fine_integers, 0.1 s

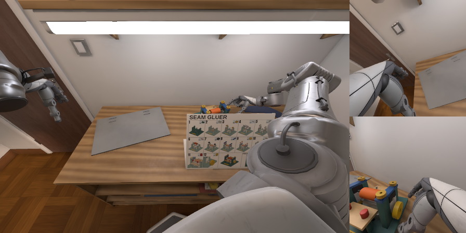R 479 -724 98, 24 56 -80, 97 -20 15, 50, tips 11 6 134, 16 97 136, 7 47 80, -11 43 71. L 635 150 361, 0 0 -100, -100 0 0, 104, tips 9 10 133, 25 -112 135, 6 -113 135, -11 -113 131. Base. Head -30 44. Camera 127 -44 655, 62 -36 -70, -50 -86 0
47871,-72358,9753,-20747,-17821,-8264,4998,1127,591,13397,1599,9725,13566,696,4694,7994,-1069,4344,7133,63493,14994,36094,22212,-22197,-49,10370,876,997,13307,2488,-11245,13485,649,-11259,13531,-1132,-11317,13131,0,0,0,-5260,7728

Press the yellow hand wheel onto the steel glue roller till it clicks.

44748,-74664,13050,-20733,-17822,-8274,4948,1112,668,13387,1594,9628,13557,622,4743,7927,-1071,4326,7084,63424,15000,36140,22209,-22190,-31,10370,876,997,13307,2488,-11245,13485,649,-11259,13531,-1132,-11317,13131,0,22,7,-5268,7726
